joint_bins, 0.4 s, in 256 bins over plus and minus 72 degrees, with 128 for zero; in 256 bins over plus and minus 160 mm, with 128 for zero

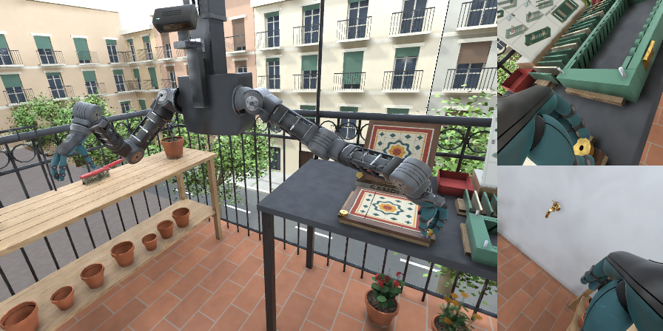R joints 33 26 -14 116 25 -104 23, 557 -243 214, 0 0 -100, 100 0 0, 96, tips 15 -12 123, 21 106 124, 4 106 125, -13 107 122. L joints -3 58 34 57 9 -96 90, 218 881 53, 0 0 -100, 76 -65 0, 19, tips 16 -30 124, 24 -64 125, 6 -64 125, -10 -42 56. Torso joints 327. Base. Camera 1009 719 533, -82 -45 -36, -46 89 -6

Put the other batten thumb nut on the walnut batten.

128 128 128 128 128 128 128 255 128 128 128 128 128 128 128 128 128 128 128 128 104 120 146 148 136 149 95 9 128 128 128 128 128 128 128 128 128 128 128 128 128 128 128 128
